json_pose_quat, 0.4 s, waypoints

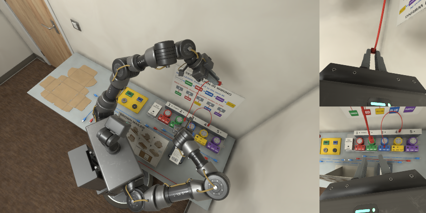R 474 -26 383, 40 40 -82, 71 -71 0, 34. L 568 -12 805, 58 -58 -58, 71 70 0, 14. Base. Camera 96 -287 1404, 27 39 -88, 88 -47 6
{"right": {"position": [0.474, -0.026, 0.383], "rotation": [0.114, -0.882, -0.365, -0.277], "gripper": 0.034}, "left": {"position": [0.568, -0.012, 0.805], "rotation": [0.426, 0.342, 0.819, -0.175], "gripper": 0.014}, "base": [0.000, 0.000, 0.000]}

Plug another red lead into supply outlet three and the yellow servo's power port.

{"right": {"position": [0.474, -0.025, 0.383]}, "left": {"position": [0.569, -0.010, 0.805], "rotation": [0.426, 0.341, 0.819, -0.176], "gripper": 0.000}}
